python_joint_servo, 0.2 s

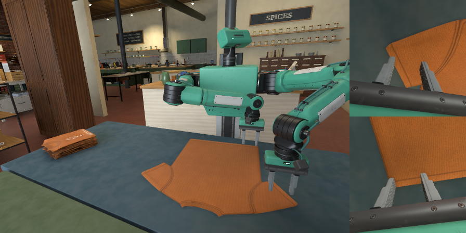R joints 92 -5 -99 110 -91 81 -65, 335 143 35, 0 0 -100, 0 -100 0, 49. L joints 105 34 -120 83 105 -70 44, 675 234 41, 0 0 -100, 1 -100 0, 48. Torso joints 553. Base. Camera 1255 111 459, -88 -35 -30, -36 93 -5
right.servo_j([1.612, -0.083, -1.729, 1.926, -1.589, 1.407, -1.134])
right.gripper.move(0.049)
left.servo_j([1.828, 0.595, -2.093, 1.453, 1.839, -1.227, 0.764])
left.gripper.move(0.048)
torso.move(0.553)
base.move(0.000, 0.000, 0.000)

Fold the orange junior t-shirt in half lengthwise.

right.servo_j([1.611, -0.083, -1.731, 1.925, -1.590, 1.406, -1.135])
left.servo_j([1.826, 0.596, -2.094, 1.453, 1.838, -1.226, 0.764])
base.move(0.000, 0.000, 0.001)
